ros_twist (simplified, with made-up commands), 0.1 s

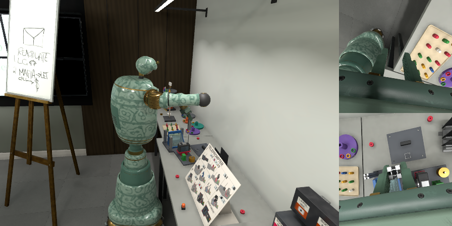R 427 -130 282, 49 -9 -87, -18 -98 0, 22. L 333 357 197, -1 0 -100, 98 -18 -1, 32. Base. Camera -553 -1434 919, 48 81 -35, 87 -50 4

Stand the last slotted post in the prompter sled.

right_twist: {linear: {x: -0.006, y: -0.001, z: -0.124}, angular: {x: 0.03, y: -0.02, z: 0.04}}
right_gripper: {position: 0.000}
left_twist: {linear: {x: 0.000, y: 0.000, z: 0.000}, angular: {x: 0.00, y: 0.00, z: 0.00}}
left_gripper: {position: 0.032}
cmd_vel: {linear: {x: 0.000, y: 0.000}, angular: {z: 0.00}}
